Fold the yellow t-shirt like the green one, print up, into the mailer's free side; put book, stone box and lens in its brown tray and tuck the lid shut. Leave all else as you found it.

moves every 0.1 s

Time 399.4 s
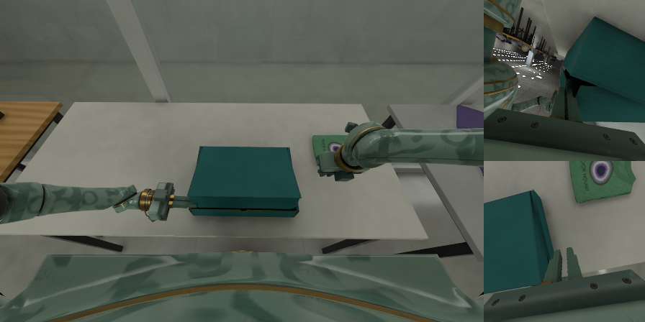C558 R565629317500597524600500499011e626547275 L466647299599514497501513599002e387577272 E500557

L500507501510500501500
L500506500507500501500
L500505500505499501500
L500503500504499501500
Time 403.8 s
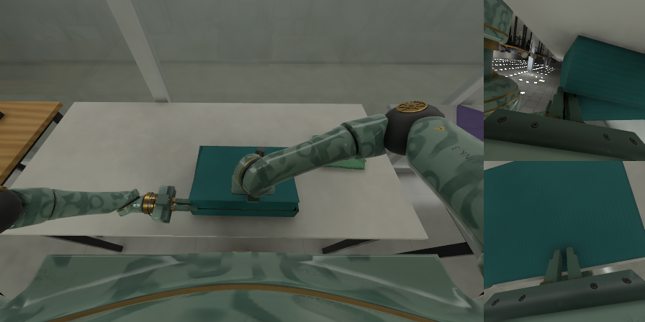C558 R509642307500597525600500498011e576564303 L466652298599514498502501600012e389581271 E500557

L500499499
hold
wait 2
L497499499
L493499499
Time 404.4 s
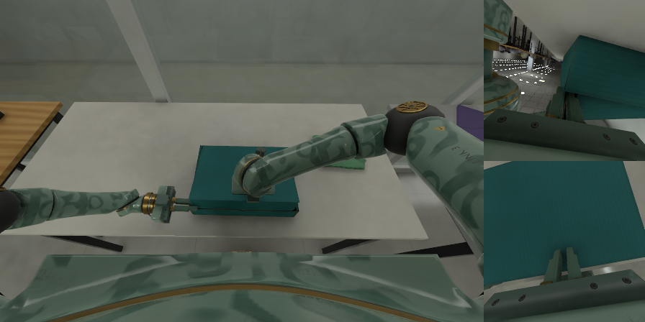C558 R509642307500597525600500498011e576564303 L466652298599514498501500600008e389581271 E500557

L491498499
L491498500
L492498500
L492499500
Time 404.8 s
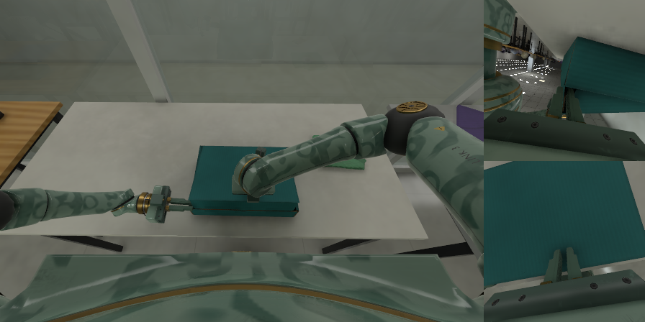C558 R509642307501597525600500498011e576564303 L462651298599514498502500600008e387580270 E500557

L492499500
L490498500
L483497500
L478496500
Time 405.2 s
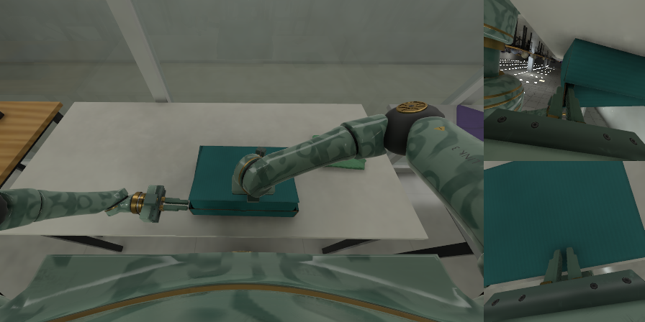C558 R509642307500597525600500498011e576564303 L458651299599514498502500600008e386578269 E500557

L485497500
hold
L500500499
hold
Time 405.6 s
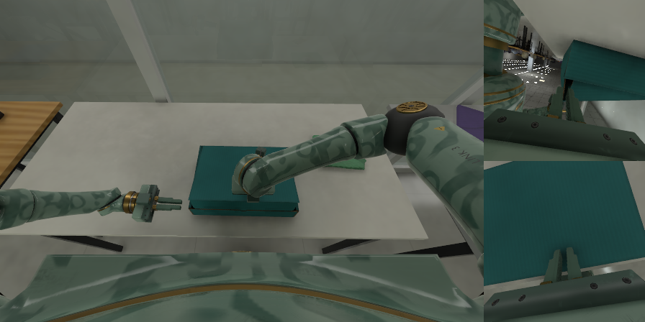C558 R509642307500597525600500498011e576564303 L453650299599514498502500600008e385577269 E500557

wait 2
R501501499
R501503499
R500505499
R500506499
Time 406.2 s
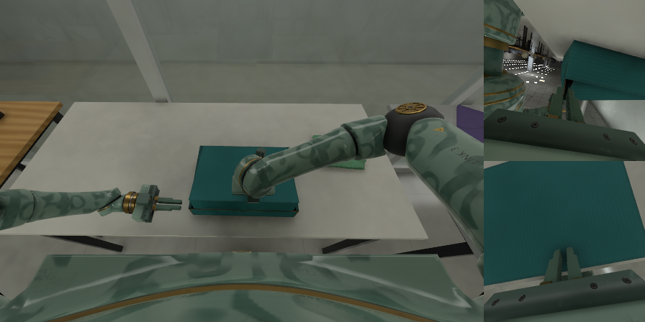C558 R509643307500597525600500498011e576565303 L453650299599514498502500600008e385578269 E500557

R501505499
R501505499
R501506499
R501506499
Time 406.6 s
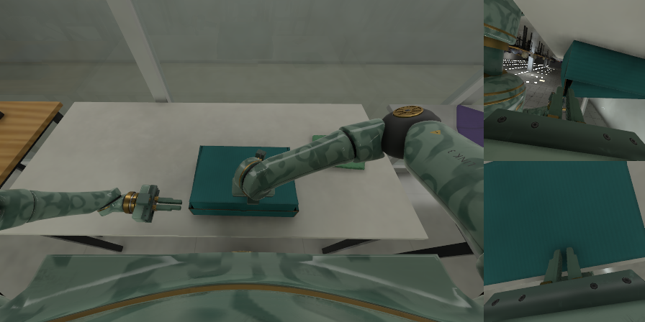C558 R509645307500597525600500498011e576566303 L453650299599514498502500600008e385578269 E500557

R501506499
R500506499499499500500
R500505499
R501505499
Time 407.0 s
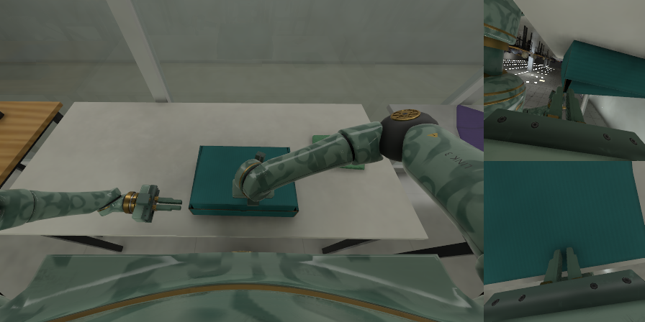C558 R509647306500597524600500499011e576568302 L453650299599514498502500600008e385578269 E500557

R501505499
R501505499
R500505500
R500505500
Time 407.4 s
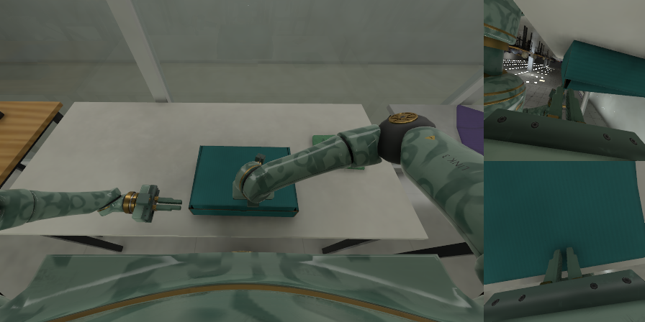C558 R509649306500597524600500499011e576569302 L453650299599514498502500600008e385577269 E500557

R501505499
R501505499
R500505499
R500505499
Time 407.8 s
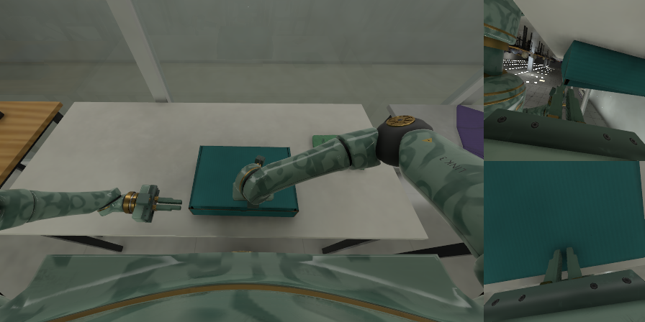C558 R509651306500597524600500499011e576570301 L453650299599514498502500600008e385577269 E500557

R500505500
R500505500
R500504500
R500504500
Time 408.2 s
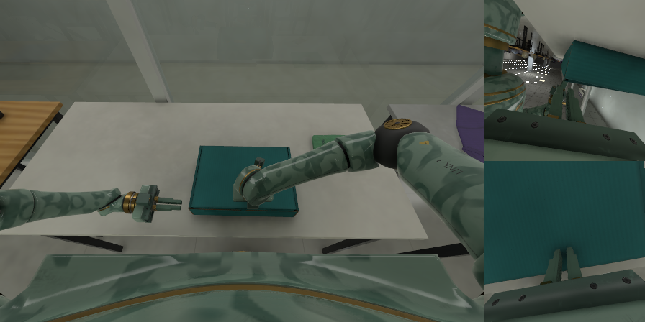C558 R509653306500597524600500499011e575571300 L453650299599514498502500600008e385577269 E500557

R500505500
R500505500
R500505500
R500505500
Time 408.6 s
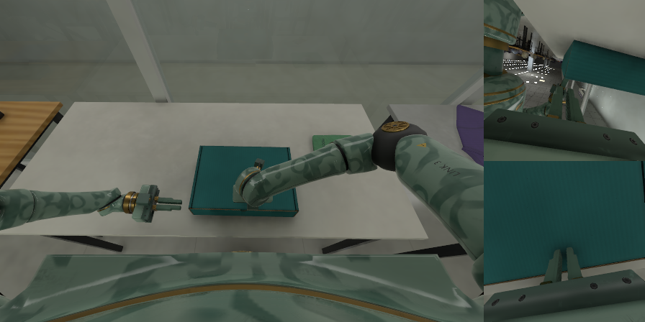C558 R509655306500597524600500499011e575573300 L453650299599514498502500600008e385577269 E500557

R500504500
hold
hold
R500497500
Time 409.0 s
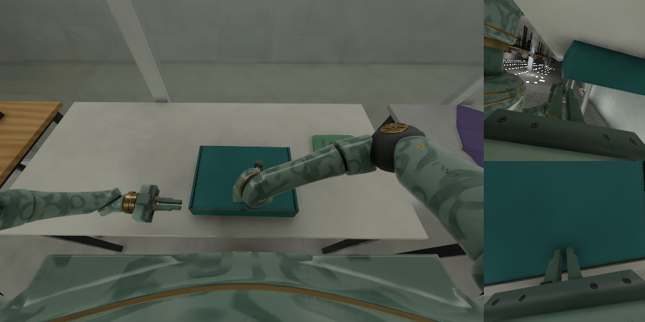C558 R509656306500597524600500499011e575573300 L453650299599514498502500600008e385577269 E500557

R500493500501501500500
R500491500
R501490499500500500515
R503485499500500500500
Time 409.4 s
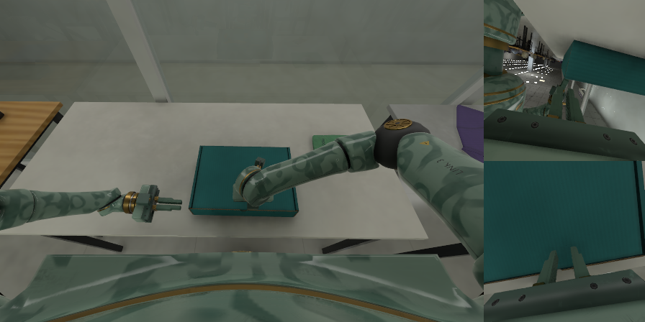C558 R509652306500597524600500499026e575572300 L453650299599514498502500600008e385578269 E500557

R505480498500500500514
R506477498
R505479498
R503487499
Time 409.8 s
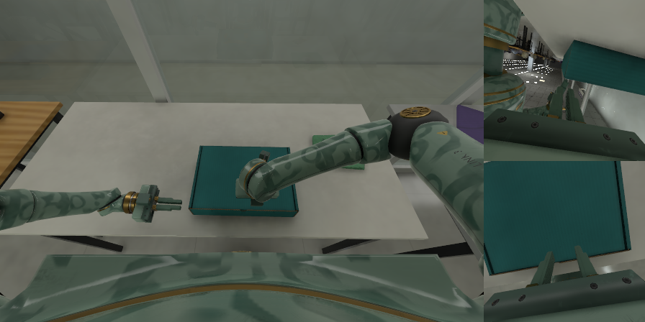C558 R511643305500597525600500499040e579566302 L453650299599514498502500600008e385578269 E500557

hold
hold
hold
R518496499500500500510e517492498 L495492498500500500514
R537491499500500500520 L490484496500500500529
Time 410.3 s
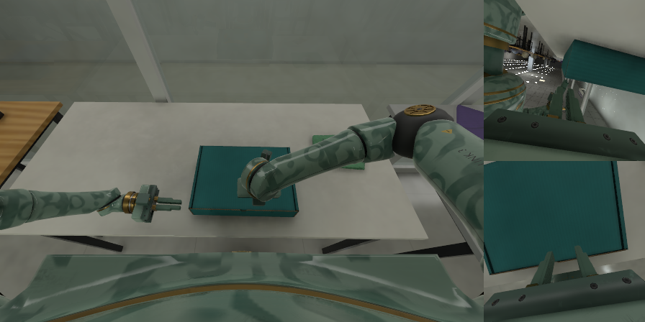C558 R512642305500597524600500499040e582564302 L453650298599514498502500600008e384576268 E500557

R543490498 L488481495
R543490499500500500510 L488482495500500500515
R542490499 L487482495
R542490499500500500510 L487482495500500500514
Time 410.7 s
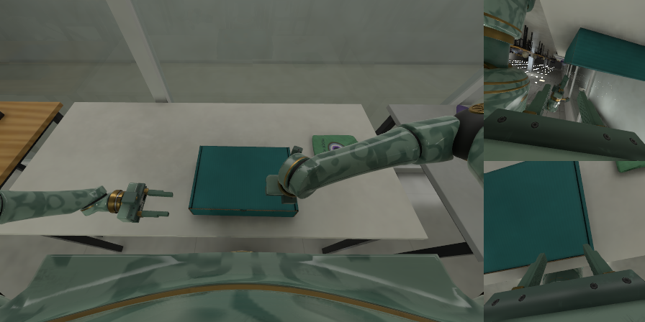C558 R533638305500597525600501499070e601558295 L446641296599515499501500600051e377569265 E500557

R543491499 L487482495
R543491499500500499510 L488482495500500499515
R542490498 L488482495
R542490498500501500510 L487482495500500500515
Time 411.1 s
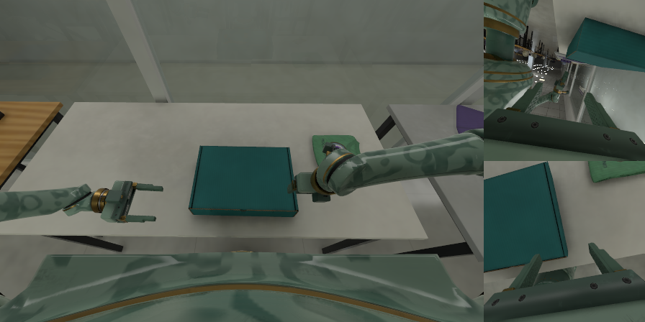C558 R552633304500597525600500499090e619552282 L440633294599514499501500600080e372563260 E500557

R543491499e532483463 L487482494
R543491499500500499510 L488481495501500499514
R542490499499500499500 L488482495
R539490499 L488483496500501500500
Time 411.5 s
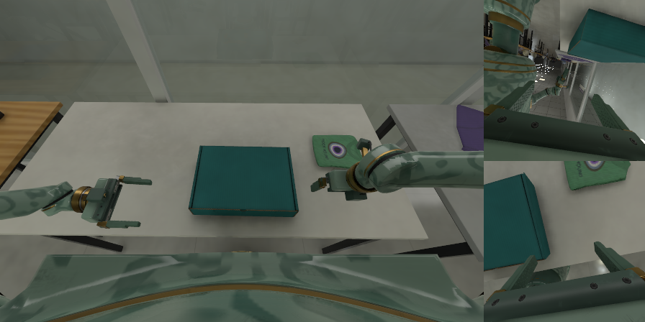C558 R569630304500597525600500499110e632546265 L435626292599514499501500600109e368556254 E500557

R524494499 L493490497
R508498500 L498497499
hold
hold
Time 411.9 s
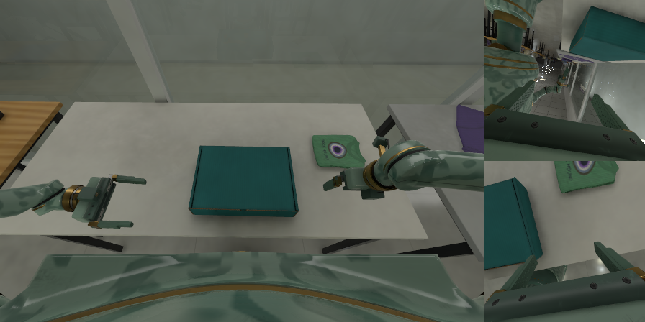C558 R577627304500597524600500499110e635544258 L433623291599515498502500600109e367554252 E500557

hold
hold
hold
hold
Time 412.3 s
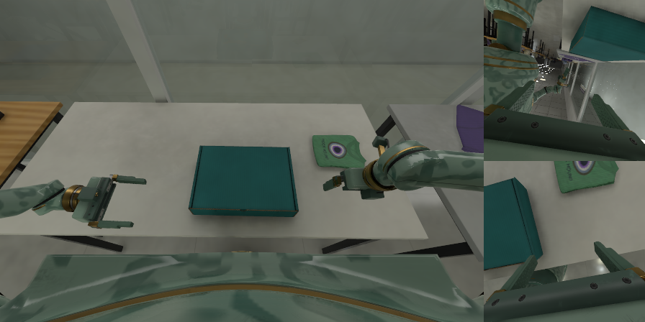C558 R577627304500597524600500498110e635544258 L433623291599515498502500600109e367554253 E500557

hold
hold
hold
R500500500
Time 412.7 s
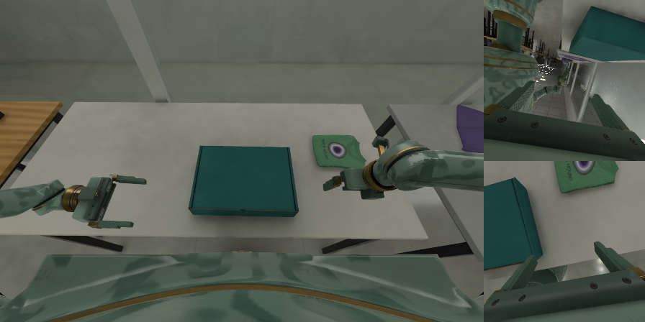C558 R577627304500597524600500498110e635544258 L433623291599515498502500600109e367554253 E500557

hold
hold
hold
hold
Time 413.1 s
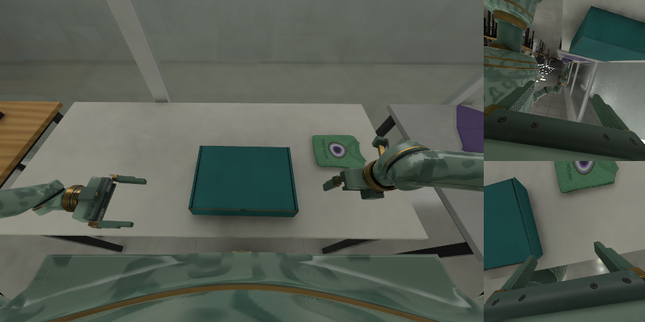C558 R577627304500597524600500498110e635544258 L433623291599515498502500600109e367554253 E500557

done
